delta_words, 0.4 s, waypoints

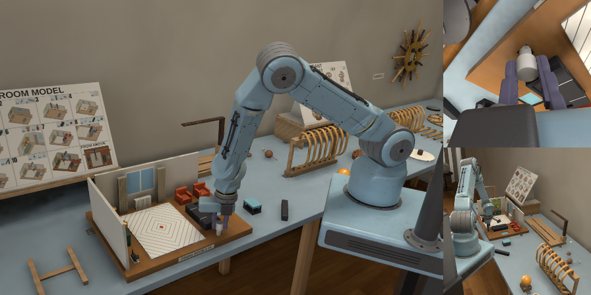R 50 669 945, -1 100 -2, -100 -1 -9, 22. Base. Camera 702, 3 40 92, 100 -7 0

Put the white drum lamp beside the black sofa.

R down 4 tipaway 0 close 22 B500500500
